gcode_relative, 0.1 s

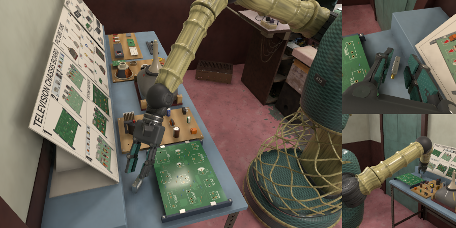R 934 235 68, 38 60 -71, 84 -54 0, 35. Camera 913 668 658, -13 -75 -65, -99 16 2

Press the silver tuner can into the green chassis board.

G91 G1 X-0.3 Y0.8 Z-2.4
